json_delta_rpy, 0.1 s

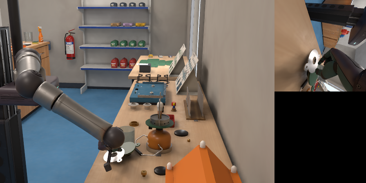R 481 -148 49, 39 75 -54, -91 38 -12, 7, tips 15 30 124, 16 60 126, 6 44 74, -10 41 66, -21 39 60. Base. Camera 679 -1325 632, -9 96 -27, 100 9 0

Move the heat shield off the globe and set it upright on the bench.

{"arm": {"position": {"x": -5.7, "y": 3.5, "z": -2.8}, "rotation": {"roll": -0.9, "pitch": 1.0, "yaw": -2.0}, "grip": 0.25}}
